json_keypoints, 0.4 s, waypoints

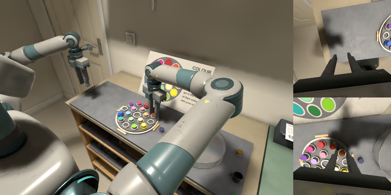R 602 -10 58, 0 0 -100, -26 -97 0, 35. L 506 424 146, 0 0 -100, 0 -100 0, 44. Base. Camera 54 -364 664, 64 47 -61, 58 -81 -1
{"right": {"points": [602.0, -9.2, 178.1, 608.7, 16.8, 58.0, 594.5, -36.0, 58.2]}, "left": {"points": [505.8, 424.4, 266.0, 506.0, 392.6, 146.0, 506.1, 456.3, 146.0]}, "base": [0.0, 0.0, 0.000]}

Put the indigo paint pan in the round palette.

{"right": {"points": [575.9, -50.8, 197.5, 579.1, -21.0, 77.5, 572.1, -80.3, 77.5]}, "left": {"points": [505.7, 424.7, 266.0, 505.9, 392.8, 146.0, 506.0, 456.5, 146.0]}, "base": [-0.1, 0.1, 0.000]}
